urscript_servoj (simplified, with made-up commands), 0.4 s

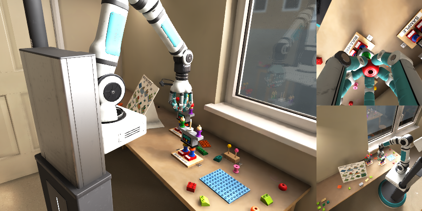R joints 9 7 129 1 44 22, 446 -60 240, 0 1 -100, 85 -53 -1, 24, tips 0 -18 146, 20 -7 146, 12 18 146, -11 16 146, -17 -6 146. Torso joints 686. Base. Camera -359 -613 619, 71 61 -35, 66 -75 1
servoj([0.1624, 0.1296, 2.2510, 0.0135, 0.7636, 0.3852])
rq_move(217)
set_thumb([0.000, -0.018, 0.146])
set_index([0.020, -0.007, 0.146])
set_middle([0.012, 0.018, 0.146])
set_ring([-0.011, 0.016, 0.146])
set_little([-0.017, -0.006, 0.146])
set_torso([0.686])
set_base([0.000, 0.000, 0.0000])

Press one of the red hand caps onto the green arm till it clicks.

servoj([0.2427, 0.1348, 2.2250, -0.0002, 0.7865, 0.3384])
rq_move(241)
set_thumb([0.000, 0.005, 0.131])
set_index([-0.012, 0.005, 0.121])
set_middle([-0.007, -0.009, 0.123])
set_ring([0.009, -0.012, 0.121])
set_little([0.016, 0.006, 0.121])
set_base([0.000, 0.000, -0.0001])
